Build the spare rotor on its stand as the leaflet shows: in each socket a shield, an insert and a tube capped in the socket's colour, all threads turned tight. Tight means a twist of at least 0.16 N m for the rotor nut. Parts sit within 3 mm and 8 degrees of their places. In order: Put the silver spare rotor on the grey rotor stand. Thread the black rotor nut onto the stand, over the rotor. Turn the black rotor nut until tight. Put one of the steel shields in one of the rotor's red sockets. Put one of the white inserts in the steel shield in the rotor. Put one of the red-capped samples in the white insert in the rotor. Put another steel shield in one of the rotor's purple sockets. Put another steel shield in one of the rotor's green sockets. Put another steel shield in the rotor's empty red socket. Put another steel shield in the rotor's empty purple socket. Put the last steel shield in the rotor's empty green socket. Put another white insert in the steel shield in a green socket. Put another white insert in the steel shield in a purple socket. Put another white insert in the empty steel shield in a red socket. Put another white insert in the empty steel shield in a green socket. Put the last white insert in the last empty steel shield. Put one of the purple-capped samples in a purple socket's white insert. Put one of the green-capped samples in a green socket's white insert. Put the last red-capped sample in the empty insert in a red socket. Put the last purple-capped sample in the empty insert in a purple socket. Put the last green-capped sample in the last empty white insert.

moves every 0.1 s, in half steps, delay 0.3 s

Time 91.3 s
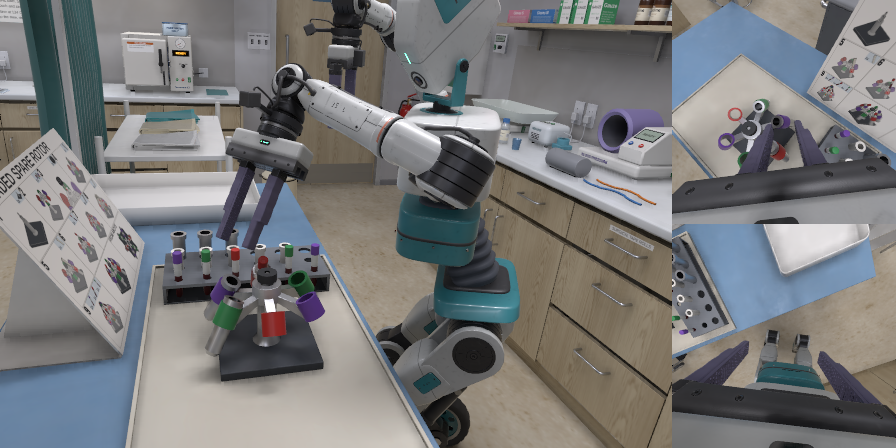C522 R505556549500600500525500597128e541503613 L464584431474586456409493540039e539545416

L480508577518472497500
L479508582518470497500
L478508583518470497500
L478508583521468497500
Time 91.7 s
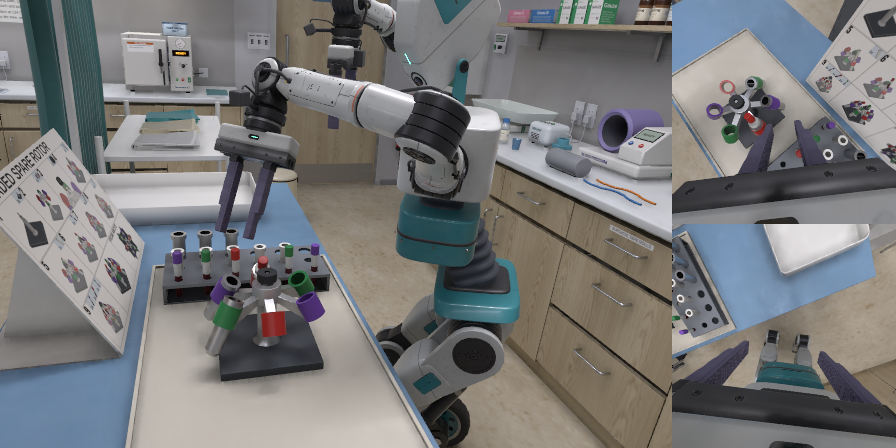C522 R505556549500600500525500597128e541503613 L462586443483590461403492524039e531527426

L477510585521468497500e451480547
L479512582518468497500e453492541
L482518578518468497500
L485530557515474498500
